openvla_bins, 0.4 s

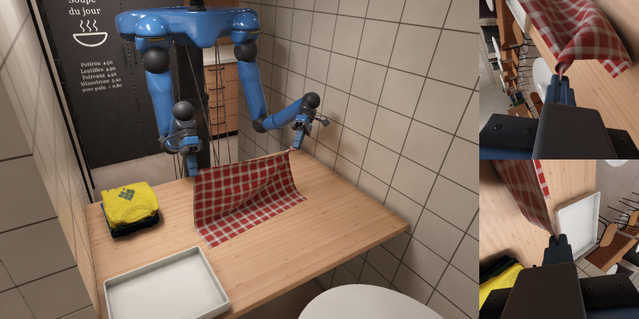R -163 48 1057, 17 98 -8, 42 -14 -90, 2. L 235 -56 1241, -35 89 -29, 42 42 80, 2. Base. Camera 829, 1 -86 -52

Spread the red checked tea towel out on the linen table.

111 138 169 143 124 135 0 109 138 169 151 104 118 0 128 128 128
